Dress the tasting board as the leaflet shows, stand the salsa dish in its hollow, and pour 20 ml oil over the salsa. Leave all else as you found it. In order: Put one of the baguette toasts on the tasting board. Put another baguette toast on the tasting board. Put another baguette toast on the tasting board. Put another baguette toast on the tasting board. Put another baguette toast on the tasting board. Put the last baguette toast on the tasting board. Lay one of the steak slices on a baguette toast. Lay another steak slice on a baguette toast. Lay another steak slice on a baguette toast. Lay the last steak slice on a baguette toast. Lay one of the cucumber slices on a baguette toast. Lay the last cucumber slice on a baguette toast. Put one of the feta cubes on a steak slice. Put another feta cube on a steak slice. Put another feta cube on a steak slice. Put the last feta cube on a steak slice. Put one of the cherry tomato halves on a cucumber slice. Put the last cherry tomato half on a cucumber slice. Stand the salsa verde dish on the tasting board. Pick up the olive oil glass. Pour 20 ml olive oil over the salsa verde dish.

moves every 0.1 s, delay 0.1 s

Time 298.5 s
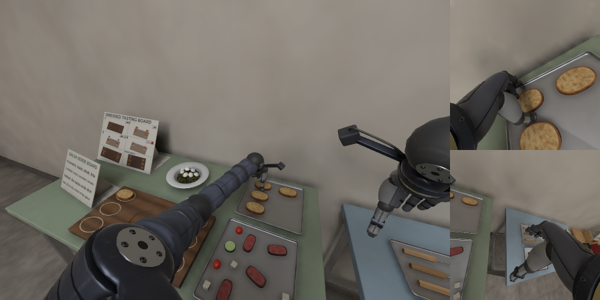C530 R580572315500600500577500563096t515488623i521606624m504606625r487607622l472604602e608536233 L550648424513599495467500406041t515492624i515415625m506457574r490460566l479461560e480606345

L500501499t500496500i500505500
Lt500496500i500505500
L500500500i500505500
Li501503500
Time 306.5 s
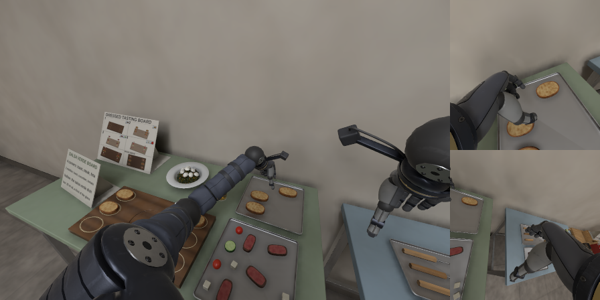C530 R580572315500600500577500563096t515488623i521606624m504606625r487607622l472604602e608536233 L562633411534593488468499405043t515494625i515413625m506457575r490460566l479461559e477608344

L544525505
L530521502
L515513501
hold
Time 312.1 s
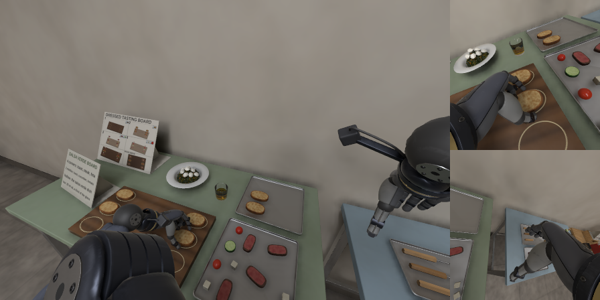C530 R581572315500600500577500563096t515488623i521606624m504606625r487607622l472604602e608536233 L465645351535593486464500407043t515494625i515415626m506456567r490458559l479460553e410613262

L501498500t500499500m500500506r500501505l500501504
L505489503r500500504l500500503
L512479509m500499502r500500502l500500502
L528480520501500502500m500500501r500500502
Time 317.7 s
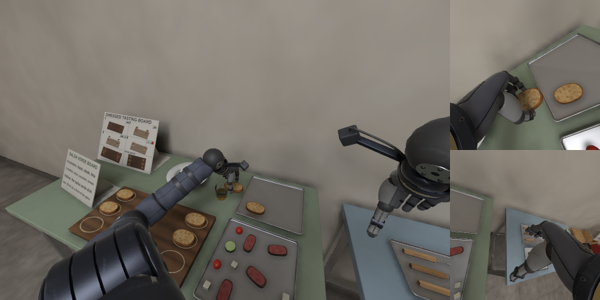C530 R581573315500600500577500563096t515488623i521606624m504606625r487607622l472604602e608536233 L508629398513599495463500407031t515486624i515424626m506455564r490458557l478458552e435610333

L435501484
L434500485499499501500
L434500485
L434501484
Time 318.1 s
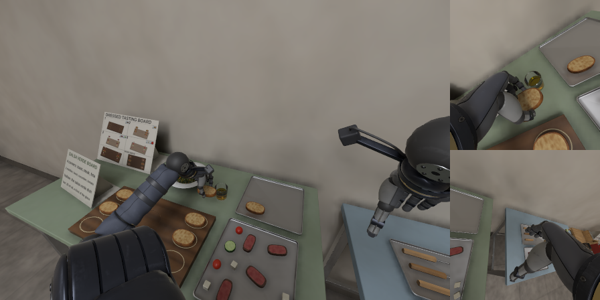C530 R581572315500600500577500563096t515488623i521606624m504606625r487607622l472604602e608536233 L479628391514599495463500407031t515486624i515424626m506455564r490458557l478458552e419612316

L434501484
L434501484
L434501484500499500500
L434501485
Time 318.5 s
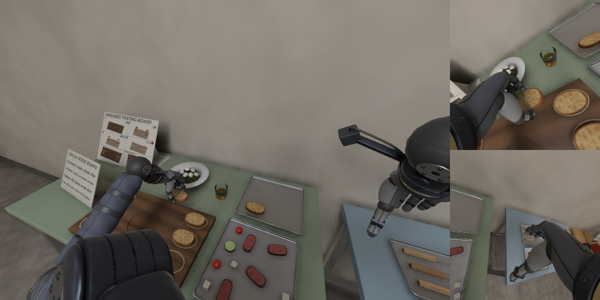C530 R581572315500600500577500563096t515488623i521606624m504606625r487607622l472604602e608536233 L451629384514599495464500407031t515486624i515424626m506455564r490458557l478458552e411613298

L434501485
L435500484499499501500
L436500484
L436501485
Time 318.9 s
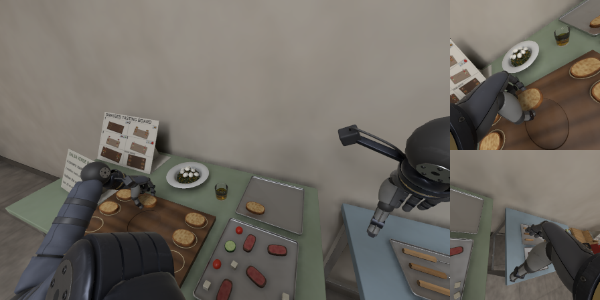C530 R581572315500600500577500563096t515488623i521606624m504606625r487607622l472604602e608536233 L418629377514599495465500406031t515486624i515424626m506455564r490458557l478458552e406610284

L436503485t501492500i500508499
L436506485
L437510485
L439514485
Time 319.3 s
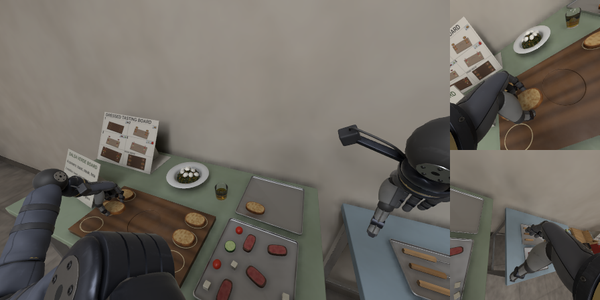C530 R581572315500600500577500563096t515488623i521606624m504606625r487607622l472604602e608536233 L393631371514599495465500406031t515486625i515424626m506455564r490458557l478458552e403607281

L447515487500499501500
L459514490
L475510494
L490504498
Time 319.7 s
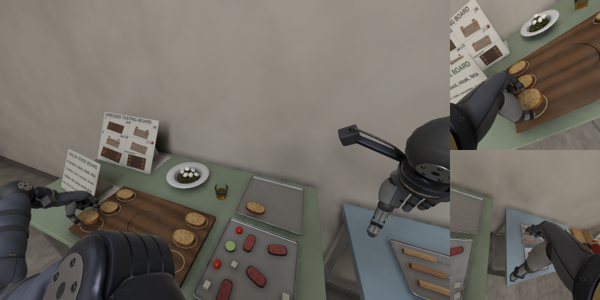C530 R581572315500600500577500563096t515488623i521606624m504606625r487607622l472604602e608536233 L372638365514599495466500406031t515486625i515424626m506455564r490458557l478458552e400601284

hold
hold
hold
L501508500500501500500
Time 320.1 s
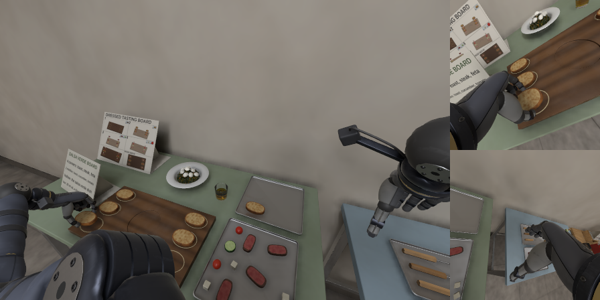C530 R581572315500600500577500563096t515488623i521606624m504606625r487607622l472604602e608536233 L371638365513599495466500406031t515486625i515424626m506455564r490458557l478458552e399601284

L502515500500502500500
L502516500500502500500
L501514499t500494499i501506499
L501507499500501500500t500498500i500502500
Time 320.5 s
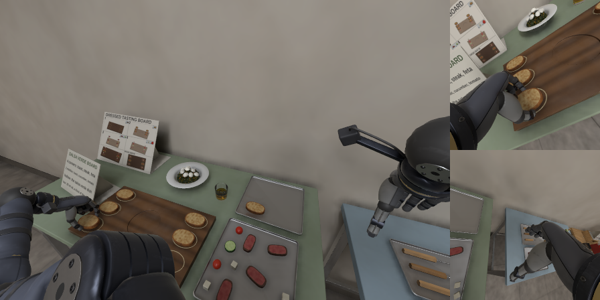C530 R581572315500600500577500563096t515488623i521606624m504606625r487607622l472604602e608536233 L372644365513599495463500407031t515486625i515424626m506455564r490458557l478458552e401603284

Lt500501500i500499500
L500499500t500502500i500498500
Lt500503500i500497500
Lt500504500i500496500
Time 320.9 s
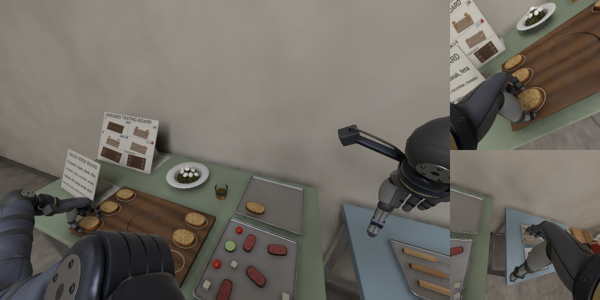C530 R581572315500600500577500563096t515488623i521606624m504606625r487607622l472604602e608536233 L372644365513599494463500407035t515489625i515421626m506455564r490458557l478458552e401603285

Lt500506500i500492500m500501505r500502503l500501501
Lt500503500i500494500m500501507r500502506l501503503
Lm500501507l500501503
L501498500m500500505l501502503
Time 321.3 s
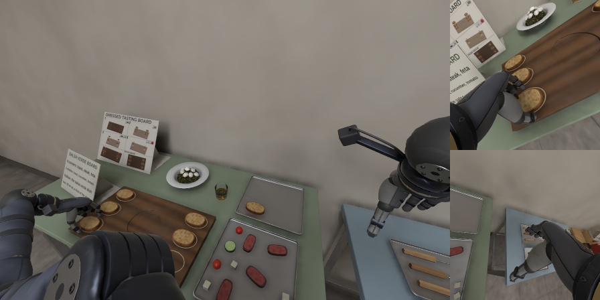C530 R581572315500600500577500563096t515488623i521606624m504606625r487607622l472604602e608536233 L372644365513599494463500407042t515493625i515414626m506457570r490460562l479460554e401603285

L506488501m500500504r500500502l500500505
L514479502r500500502
L533480504499501499500r500500502
L551486507499502498500t500502500i500497500r500500502
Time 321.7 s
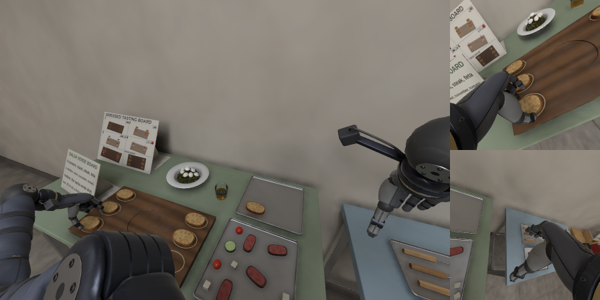C530 R581572315500600500577500563096t515488623i521606624m504606625r487607622l472604602e608536233 L379638366514599494462499407042t515493625i515414626m506457574r490460564l478461559e401604282

L560492509499503498500
L563497509499503497500
L564500509499503497500
L563500509499504497500
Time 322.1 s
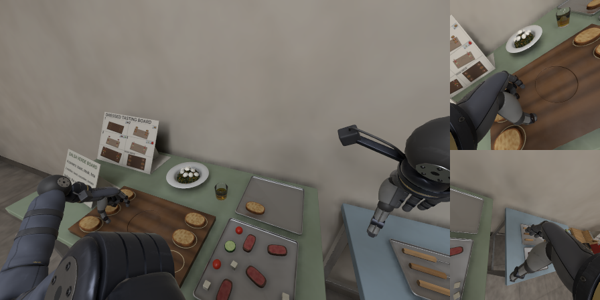C530 R581572315500600500577500563096t515488623i521606624m504606625r487607622l472604602e608536233 L406636370516598492458499409045t515495625i515411626m506457574r490460566l478460559e406611280

L563500509498504497500
L563500510498503497500
L563500510499504497500
L563500509499504496500
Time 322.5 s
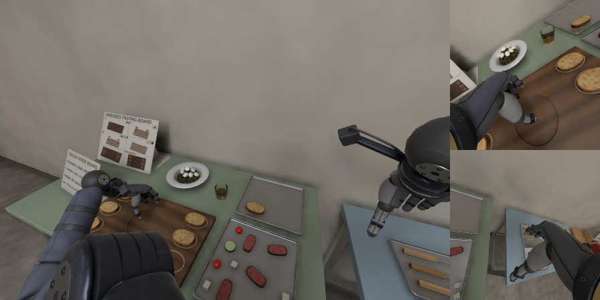C530 R580572315500600500577500563096t515488623i521606624m504606625r487607622l472604602e608536233 L435636374519597488453498412045t515495625i515411626m506457574r490460566l478460559e410615286

L563500509499504496500
L563500509499504497500
L563499509498504497500
L563499509498504497500
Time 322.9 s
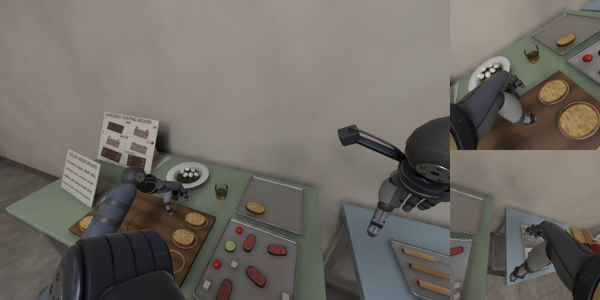C530 R581572315500600500577500563096t515488623i521606624m504606625r487607622l472604602e608536233 L459636378522596485448498414045t515495625i515411626m506457574r490460566l478460559e414617293

L562500510499504497500
L562500509499503497500
L563500509499503497500
L563501509499503497500
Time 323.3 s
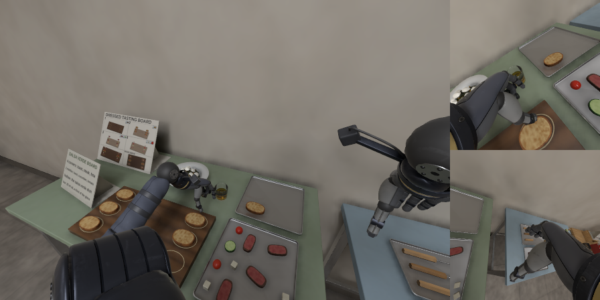C530 R581572315500600500577500563096t515488623i521606624m504606625r487607622l472604602e608536233 L491636382525595481443498418045t515495625i515411626m506457574r490460566l478460559e424619310

L563503509499503496500
L562505509499503497500e537506527
L562508510499503497500
L559510509499502497500
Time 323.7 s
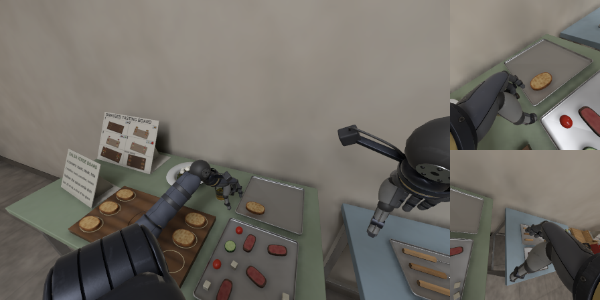C530 R581572315500600500577500563096t515488623i521606624m504606625r487607622l472604602e608536233 L518638386528593477439499421046t515495625i515411626m506457574r490460566l478460559e439621323

L548510507500502498500
L534509504
L517506502
L505502500
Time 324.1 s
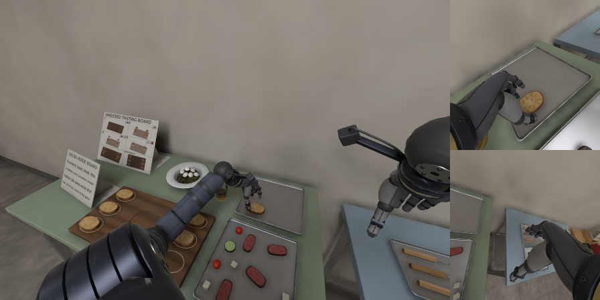C530 R580572315500600500577500563096t515488623i521606624m504606625r487607622l472604602e608536233 L534642389529593476437499422046t515495625i515411626m506457574r490460566l478460559e450622328

hold
hold
L500508500
L501516500
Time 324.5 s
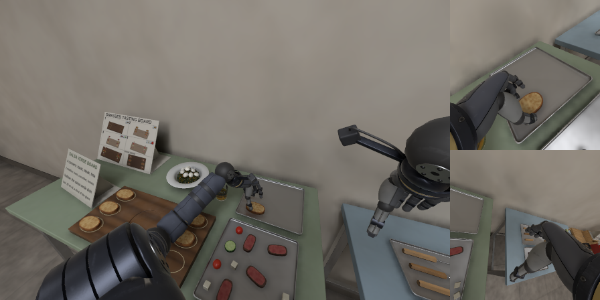C530 R581572315500600500577500563096t515488623i521606624m504606625r487607622l472604602e608536233 L534642389529593477437500422046t515495625i515411626m506457574r490460566l478460559e451622328

L501518499
L500516499t500497500i500503500
L500510500t500496500
L500504500i500504500
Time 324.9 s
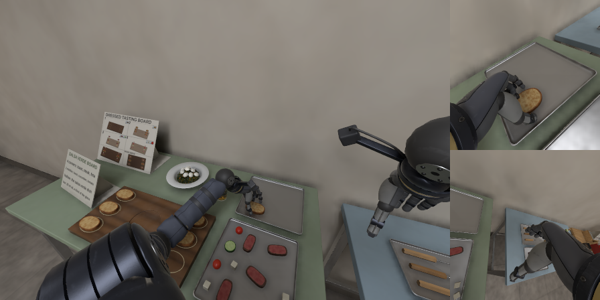C530 R581572315500600500577500563096t515488623i521606624m504606625r487607622l472604602e608536233 L534649388529593476437500422042t515493625i515413626m506457574r490460566l478460559e451624325

Lt500497500i500504500
Lt500497500
Lt500497500i500504500
Lt500497500i500504500
Lt500497500i501504500
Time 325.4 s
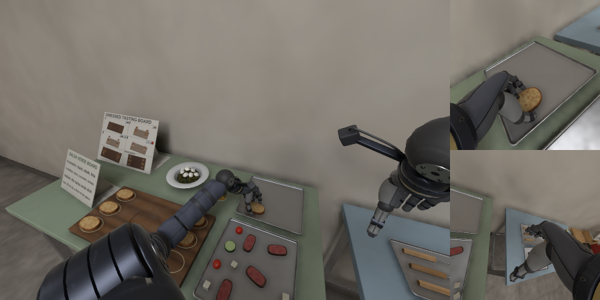C530 R581572315500600500577500563096t515488623i521606624m504606625r487607622l472604602e608536233 L534650388529593476437500422038t515490625i515417626m506457574r490460566l478460559e451624325

Lt500497500i501505500
Lt500496500i500505500
Lt499500500i500501500
Lt500495499i500505499m500500499r500500499l501500499
